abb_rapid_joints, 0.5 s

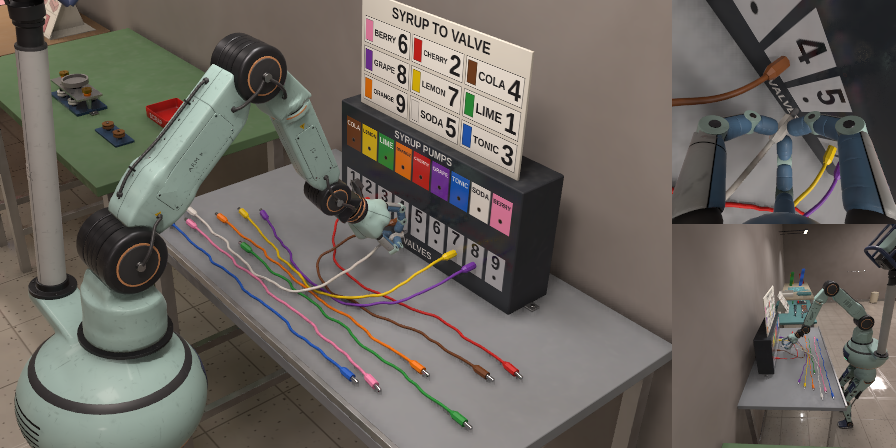R joints -2 35 116 7 -25 56, 613 5 76, 73 -3 -68, 31 -88 37, 13, tips 0 -16 132, 12 6 132, -12 8 133. Torso joints 305. Base. Camera -477 -1204 1101, 52 68 -52, 79 -61 0
MoveAbsJ [-1.6,35.5,116.1,7.0,-24.6,56.0], vmax, fine, tool0;
g_MoveTo 13.1;
Set_thumb [0.0,-16.1,132.2];
Set_index [11.6,6.0,131.7];
Set_middle [-12.2,7.7,132.6];
Set_torso [305.3];
Set_base [0.0,0.0,0.0];

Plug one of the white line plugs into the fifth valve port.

MoveAbsJ [-1.6,36.9,113.1,7.3,-23.1,55.7], vmax, fine, tool0;
g_MoveTo 0.0;
Set_thumb [0.0,-8.1,126.3];
Set_index [12.6,6.0,131.7];
Set_middle [-4.2,-2.4,123.5];
